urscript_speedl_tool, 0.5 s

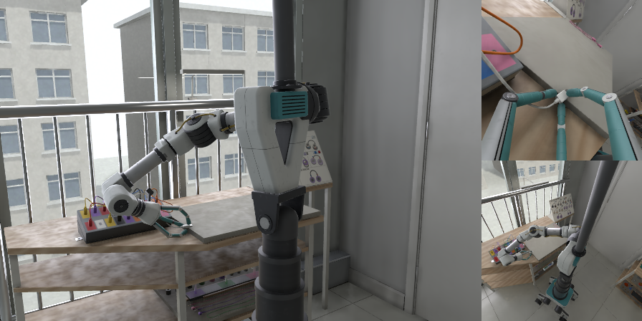R -211 507 1415, 64 51 57, 69 -6 -72, 21, tips 0 -17 199, 15 8 199, -15 8 199. Base. Camera 533, 0 18 98, 100 1 0

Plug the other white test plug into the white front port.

speedl(in_tool([0.000, 0.001, 0.000, 0.00, 0.01, 0.00]), a=5)
rq_move(238)
set_thumb([0.000, 0.012, 0.000])
set_index([-0.009, -0.004, 0.000])
set_middle([0.009, -0.004, 0.000])
set_base([0.000, 0.000, 0.000])
